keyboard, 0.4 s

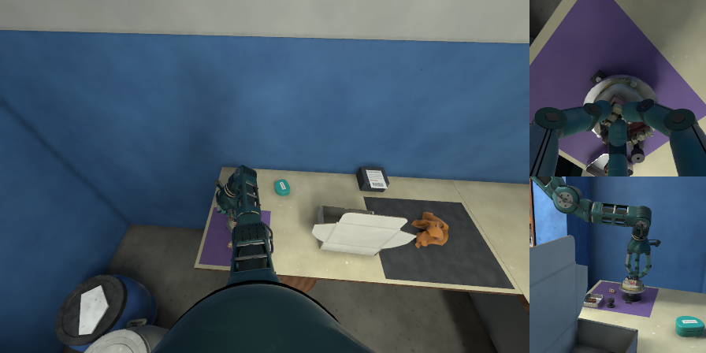R -136 787 453, 0 100 0, 99 0 17, 10, tips 0 -16 152, 11 6 151, -9 5 151. Base. Camera 1735, 0 77 64, 100 0 0

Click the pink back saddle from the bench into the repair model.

> f4 s4 q1 l1 x10 index 0 -1 0 middle -1 -1 1
